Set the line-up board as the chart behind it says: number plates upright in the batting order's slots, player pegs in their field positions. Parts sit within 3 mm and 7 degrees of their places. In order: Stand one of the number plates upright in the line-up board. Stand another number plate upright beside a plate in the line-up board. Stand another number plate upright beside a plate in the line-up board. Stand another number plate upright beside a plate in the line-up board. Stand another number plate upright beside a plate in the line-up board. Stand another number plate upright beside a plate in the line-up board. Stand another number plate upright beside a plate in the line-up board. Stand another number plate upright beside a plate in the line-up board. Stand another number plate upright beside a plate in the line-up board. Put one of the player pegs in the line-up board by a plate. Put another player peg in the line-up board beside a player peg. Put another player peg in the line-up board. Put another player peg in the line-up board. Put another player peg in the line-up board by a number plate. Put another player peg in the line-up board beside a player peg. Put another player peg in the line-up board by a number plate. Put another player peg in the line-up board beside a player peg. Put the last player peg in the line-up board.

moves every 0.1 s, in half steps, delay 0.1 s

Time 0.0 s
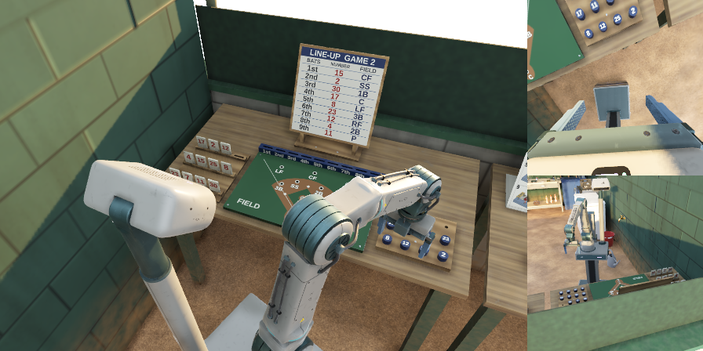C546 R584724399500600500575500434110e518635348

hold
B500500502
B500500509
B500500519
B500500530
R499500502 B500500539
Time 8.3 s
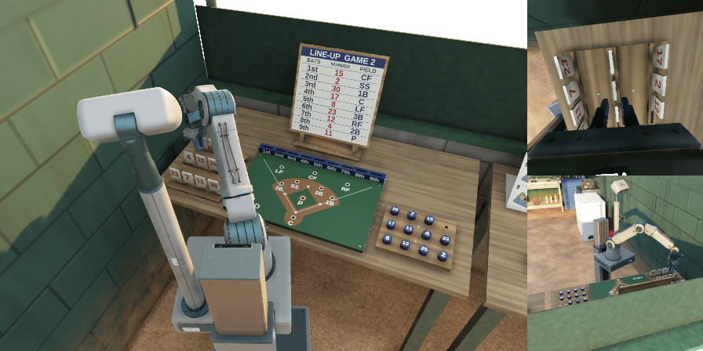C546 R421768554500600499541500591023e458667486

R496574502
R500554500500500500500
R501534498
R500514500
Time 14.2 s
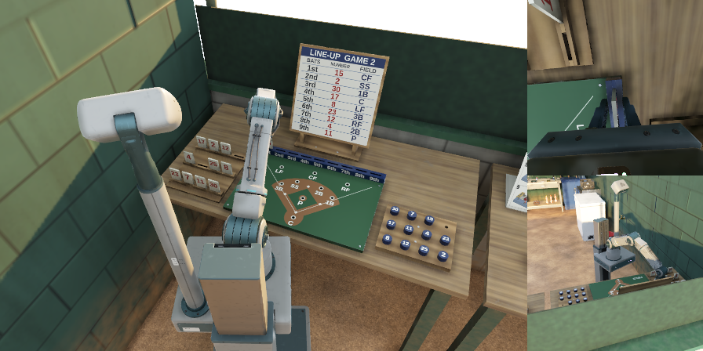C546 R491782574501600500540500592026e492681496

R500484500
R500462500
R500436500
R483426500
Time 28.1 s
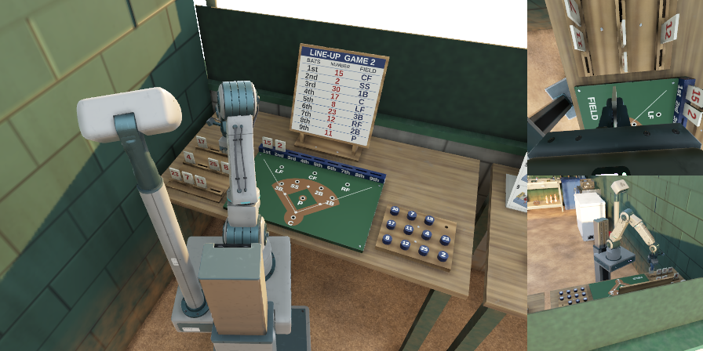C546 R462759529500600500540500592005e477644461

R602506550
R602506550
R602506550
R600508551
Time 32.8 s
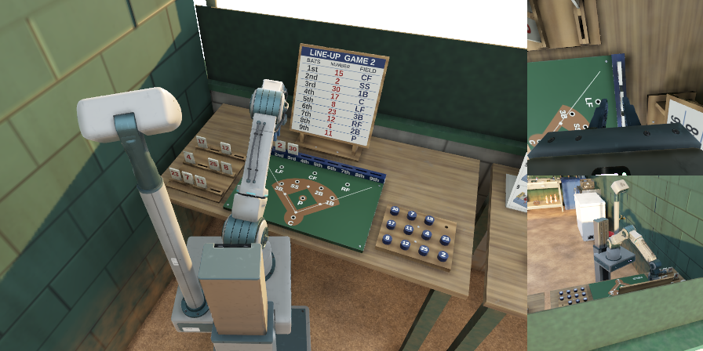C546 R498766567500600501539500592026e496668486

R385506526503500507500
R383506527504500505500
R383508527504500505500
R383508527502500504500
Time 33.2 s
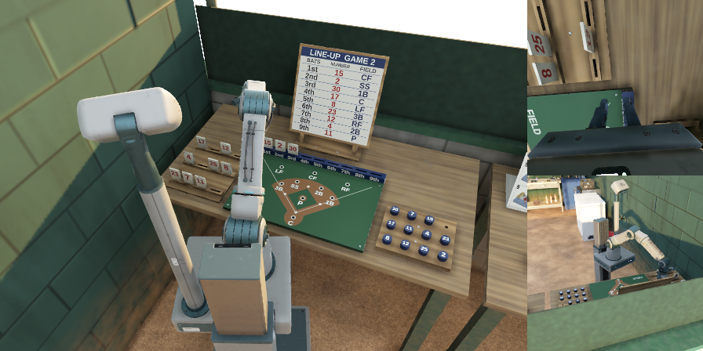C546 R475768572496600502540500592026e486671490

R384508525501500506500
R384508525501500506500
R385508526503500507500
R384508525504500505500
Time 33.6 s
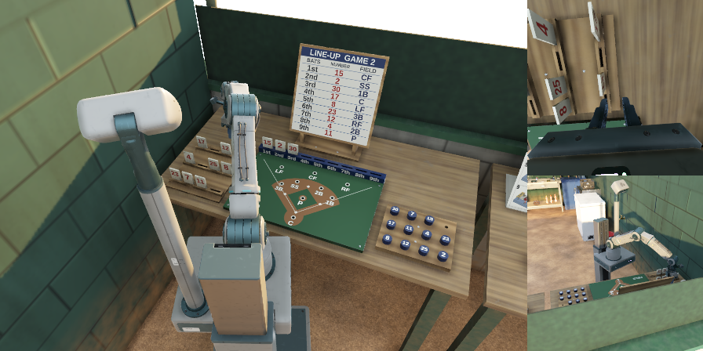C546 R451769577492600503540500592026e475676495

R384506525504500505500
R385506526502500504500
R395508526502500504500
R410510521
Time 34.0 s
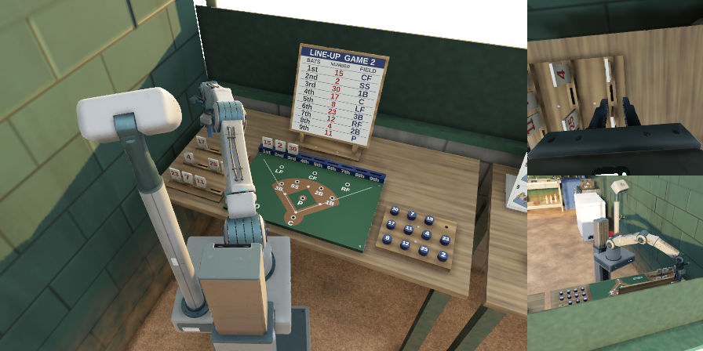C546 R431771582490599505540500592026e463685499

R432510514501500503500
R458514508
R482512505
R494506501
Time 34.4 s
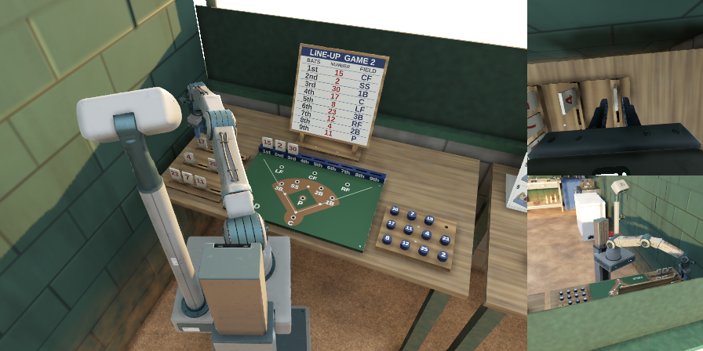C546 R416774585488599505540500592026e454695501

hold
hold
hold
hold
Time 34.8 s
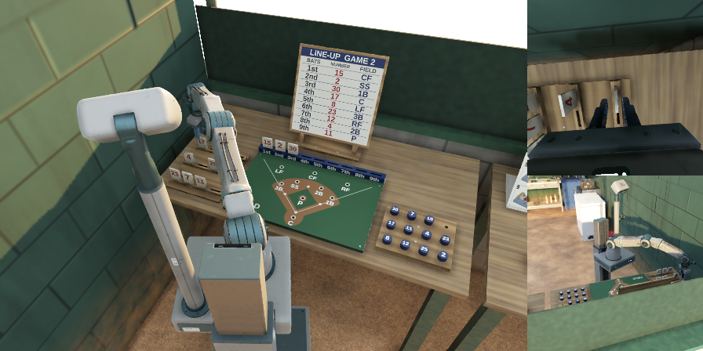C546 R415774585488599505540500592026e454696502

R501510503
R501524503500500500497
R501544503
R502552501
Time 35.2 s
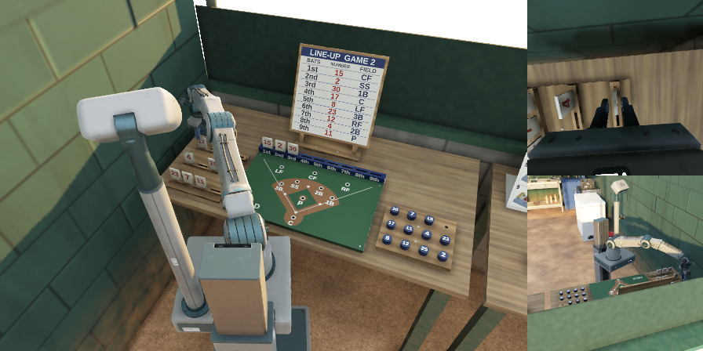C546 R416777585488599505540500592023e454698502

R502544501
R502530501
R500512500
R500504500
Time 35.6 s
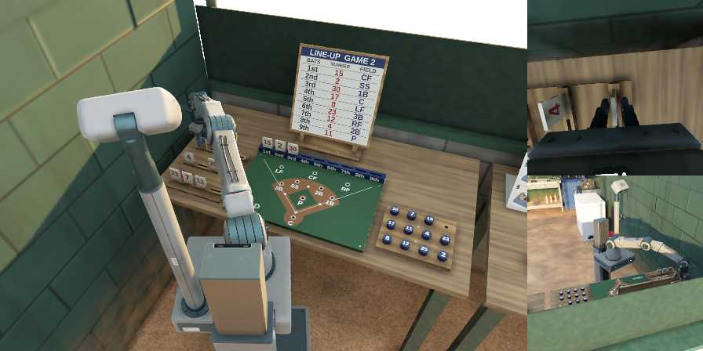C546 R416785586488599505540500592023e454702503

hold
R500500500502500501477
hold
hold
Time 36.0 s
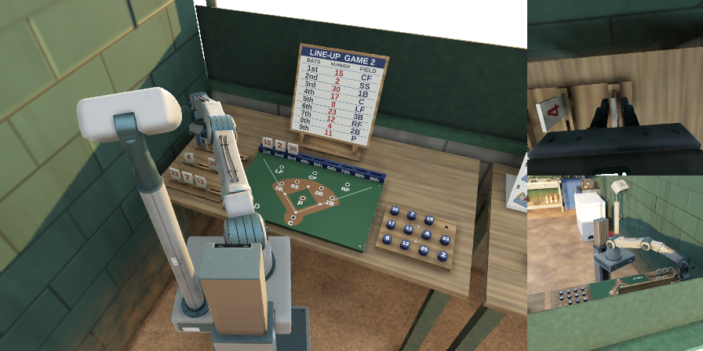C546 R416785585488599506539499592023e454702503

hold
hold
hold
R500498500
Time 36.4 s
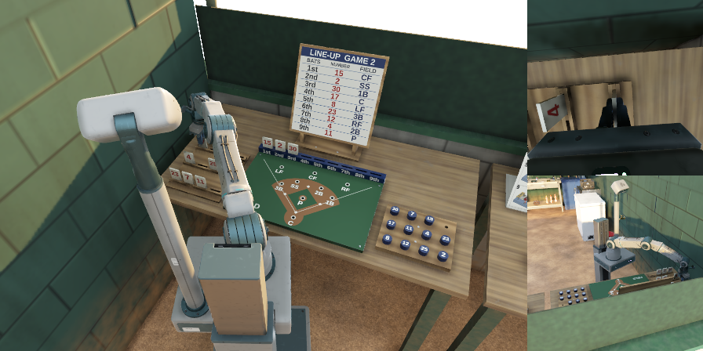C546 R416785586488599506540499592005e454701503

R500486500
R500468500
R500436500
R504412498
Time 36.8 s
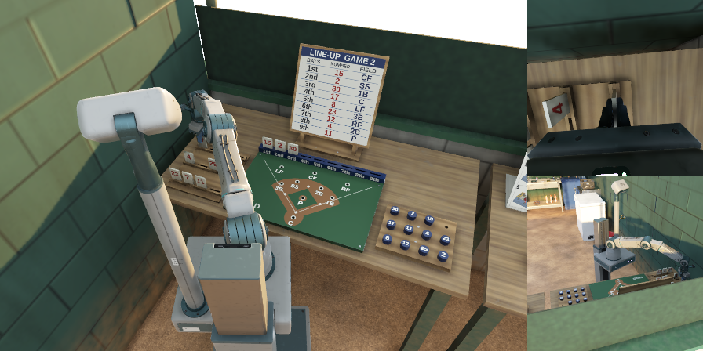C546 R416781586488599506540499592005e454700503

R512394493
R526396486
R558424475
R586460462498500499500
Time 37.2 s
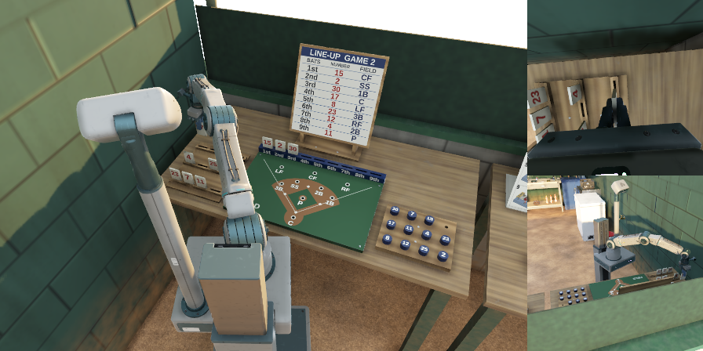C546 R419761584488599506540499592005e456689499

R607488457
R609498453
R611504454
R611504454
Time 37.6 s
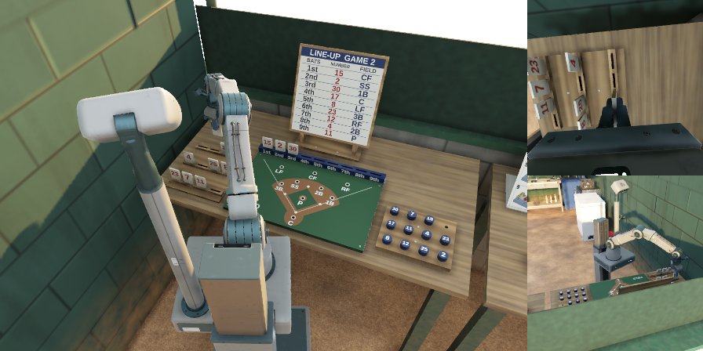C546 R437758577488599506540499592005e469673492

R611504454
R608504455
R610504456
R610504456
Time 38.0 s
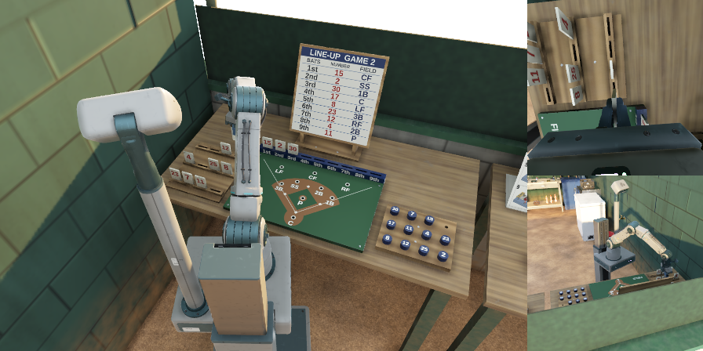C546 R462759566488599506540499592005e481664485

R611504454
R611504454
R611504454
R610504456
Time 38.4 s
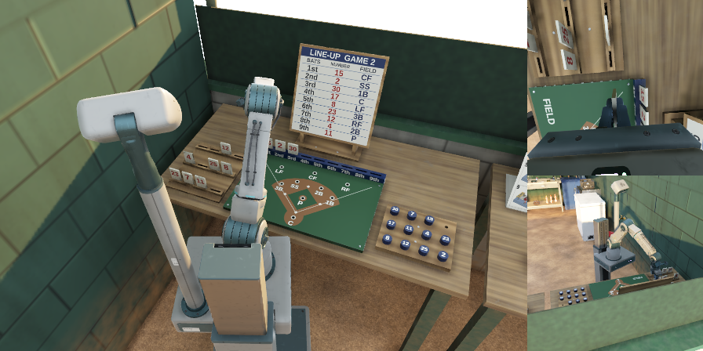C546 R484760557488599506540500592005e492658478

R610504459
R612508463
R615510474
R615514484
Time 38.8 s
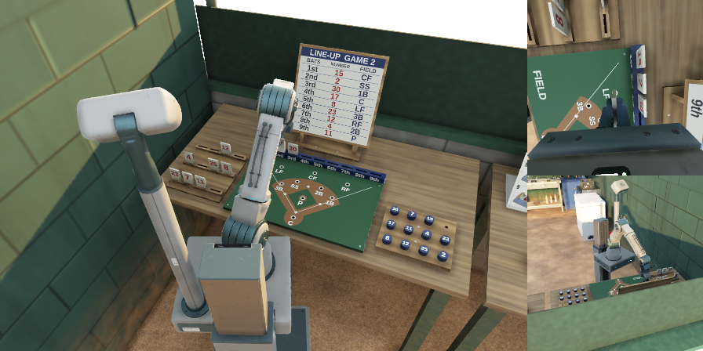C546 R507761549488599506540500592005e502656472

R609522511
R597532535
R573544545
R549550538
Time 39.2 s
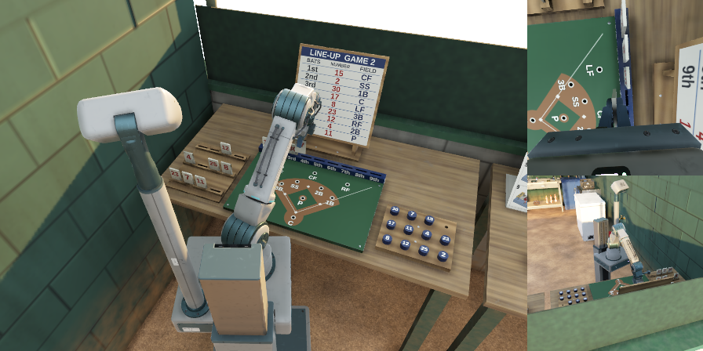C546 R527767552487599505540500592005e513663474

R525542524
R509530511
R501516503
hold
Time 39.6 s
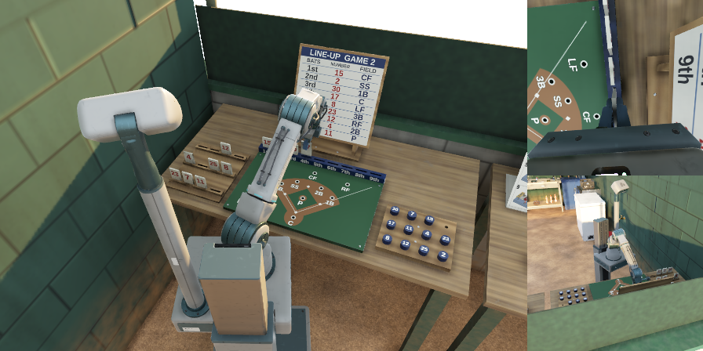C546 R532774556488599505540500592005e517671480

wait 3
R500502500
R499506497
R499510497
R499512497502502501500
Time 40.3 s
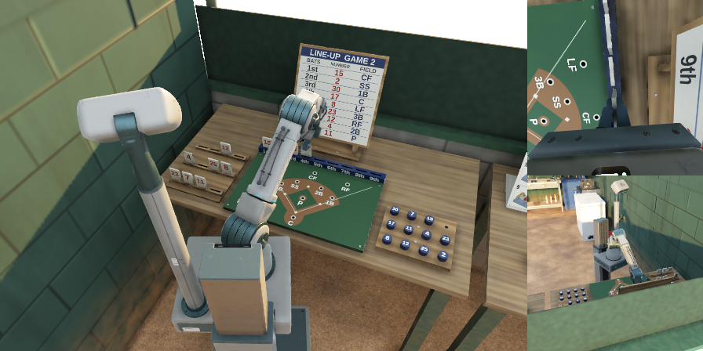C546 R532775556488599505540500592005e517672480

R500512500
R500512500
R500512500
R500512500
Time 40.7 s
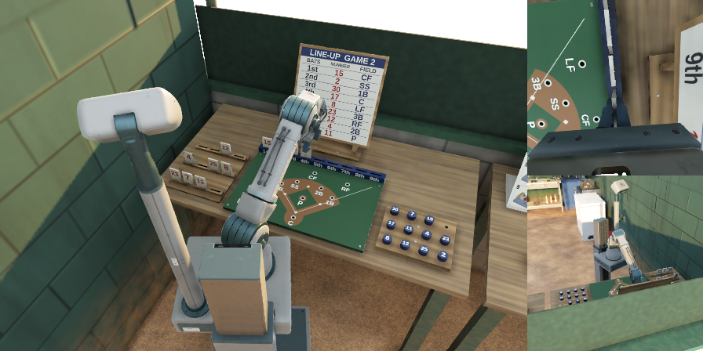C546 R532778556487599506541500591005e518673480

R500512500
R500512500
R500512500
R500510500
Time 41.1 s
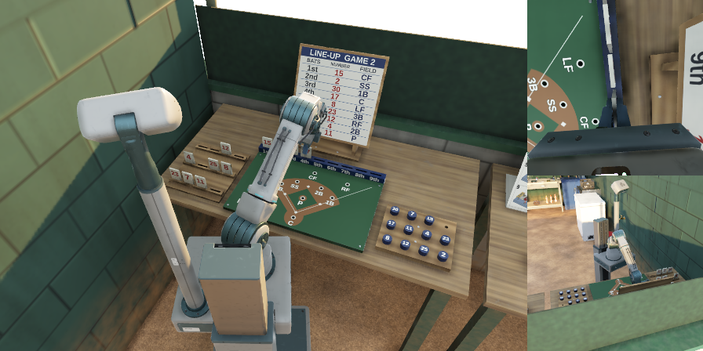C546 R532780556487599506541500591005e518674481

hold
hold
R500500500
hold
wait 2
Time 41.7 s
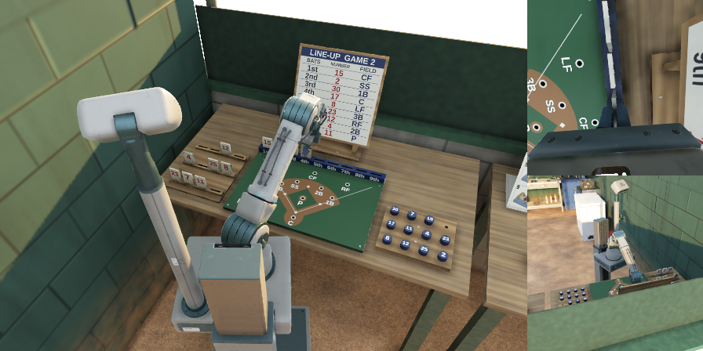C546 R532781556487599506541500591005e518674481

R500500500500500500521
hold
hold
hold
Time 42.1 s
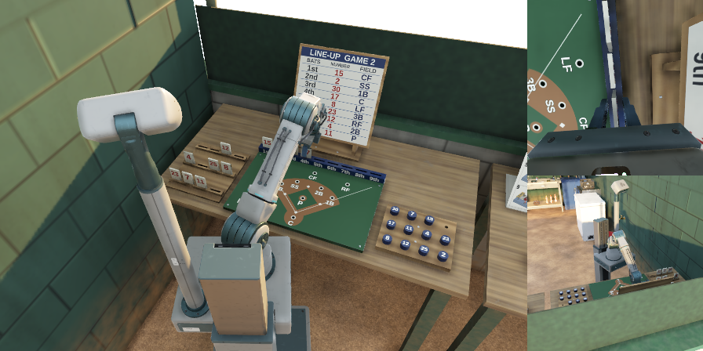C546 R532781556487599506540500591026e518674482

R500496500
R500486500
R500466500
R498436499
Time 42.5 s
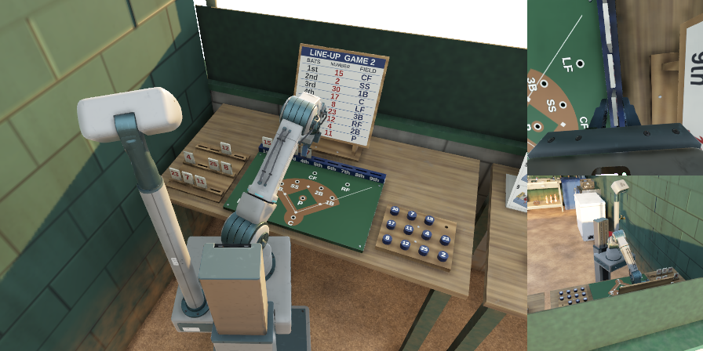C546 R532779556487599506540500591026e518674481

R483424496
R448438491
R414468485498498499500
R393492483498498496500
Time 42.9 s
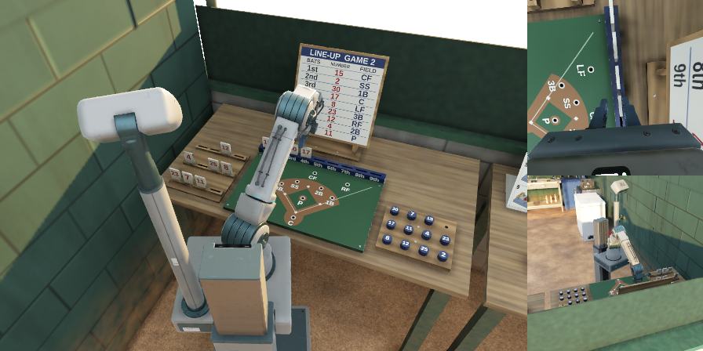C546 R528768555488599506541499591026e514666477

R390504481496500495500
R388510479496500495500
R391510479496500495500
R390508481497500493500
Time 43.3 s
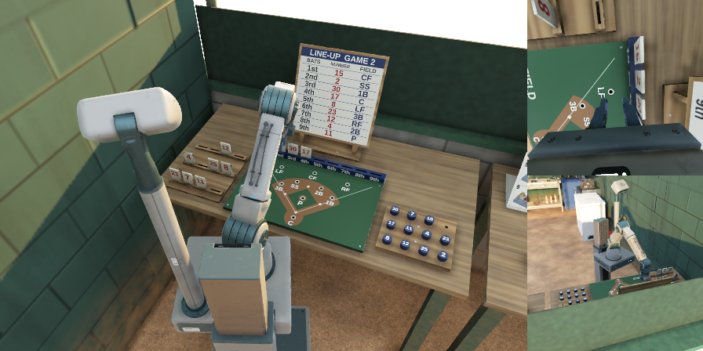C546 R504768551491600504540500592026e503660476

R390508481497500493500
R390508481497500493500
R390510481496500495500
R390508481496500495500
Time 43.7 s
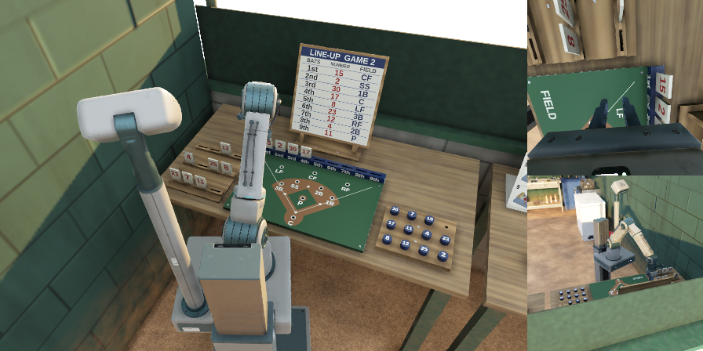C546 R482769547496600503540499592026e490656476

R393508480496500495500
R394508481498500496500
R399508482498500496500
R412510484
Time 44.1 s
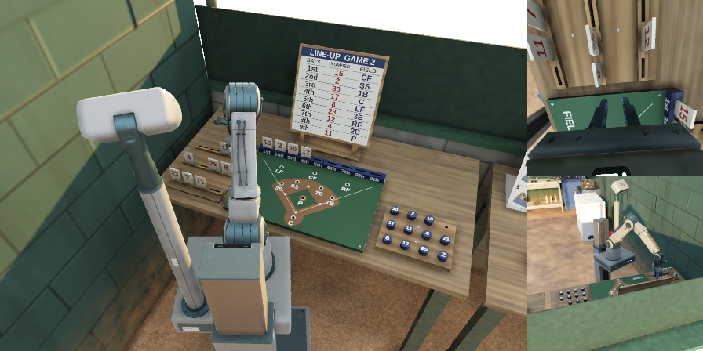C546 R460771544499600501540500591026e478656477

R433512488
R460514492500500500500
R479512498
R491506499
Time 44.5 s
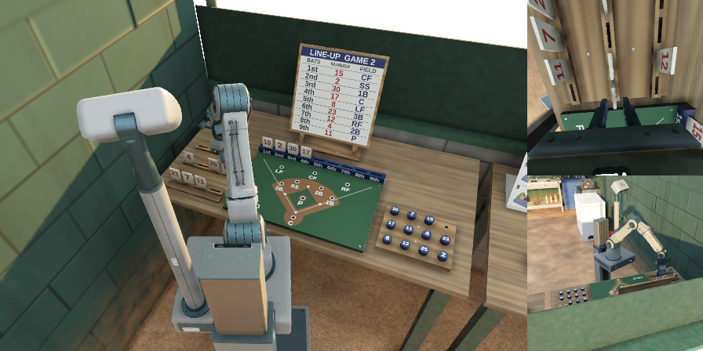C546 R448773541500600500540500592026e470657478

hold
hold
hold
hold
hold
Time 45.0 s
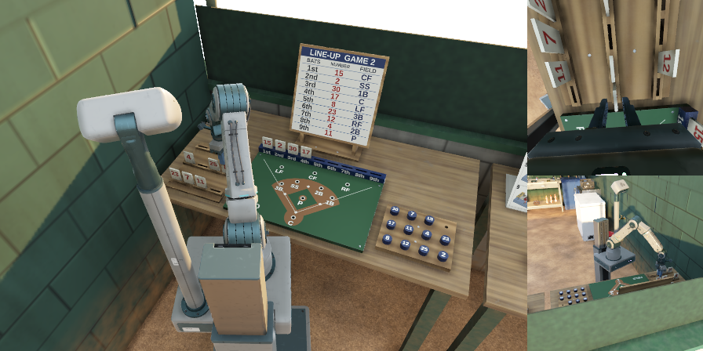C546 R447774541500600500540500592026e470657478

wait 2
R503512499
R503526499500500500497
R503544499
R502550501
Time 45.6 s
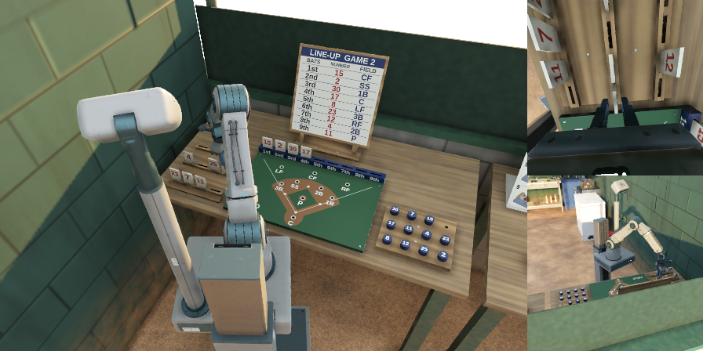C546 R448777541500600500540500592023e470658479

R500544500
R500528500
R500514500
R500504500
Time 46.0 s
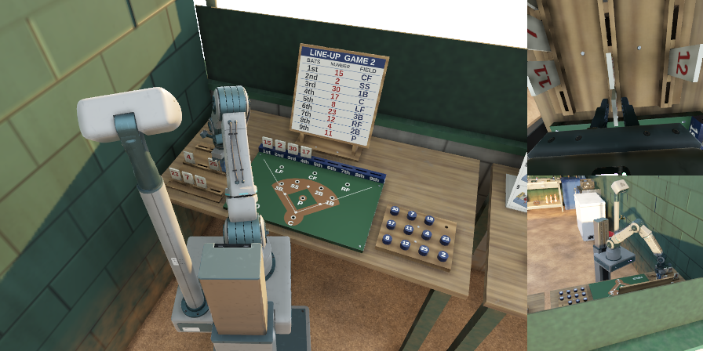C546 R448785541500600500540500592023e469662483

hold
R500498500500500500477
hold
R500500500
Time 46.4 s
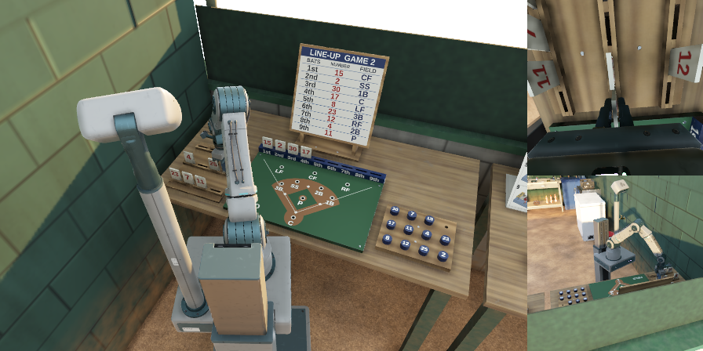C546 R448785541500600500540500592005e469662484

hold
R500498500
R500486500
R500468500
R500438500
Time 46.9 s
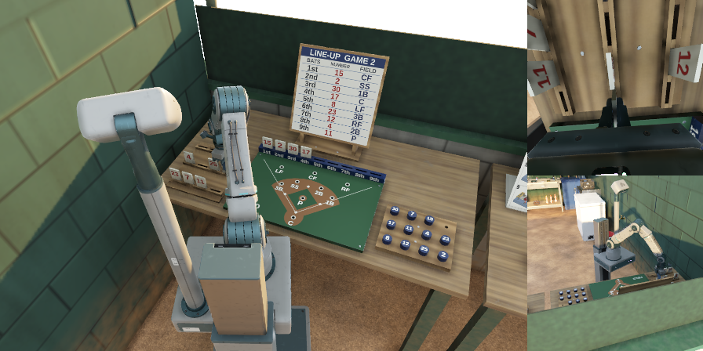C546 R448784541500600500540500592005e469662483

R503414499
R513396499
R528396498
R561424496498498499500
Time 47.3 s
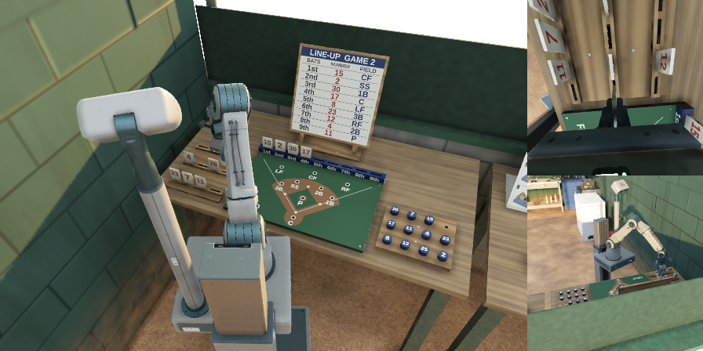C546 R448769541500600500540499592005e471655476

R595460495
R615490494
R620502495
R618506493
